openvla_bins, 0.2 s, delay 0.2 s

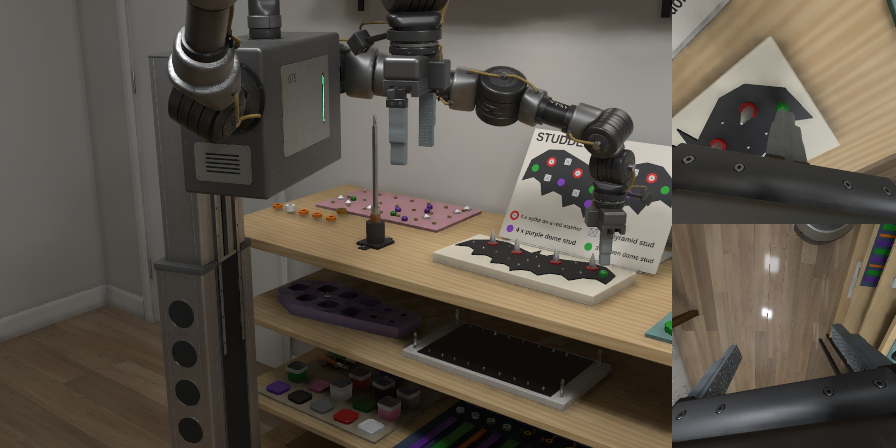R 102 -103 1112, 2 96 29, 38 -28 88, 110. L 576 76 1803, 2 96 29, -5 29 -95, 0. Base. Camera 679, -2 -96 -29

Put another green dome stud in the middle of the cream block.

128 128 128 128 128 128 255 107 115 153 128 135 131 35 128 128 128
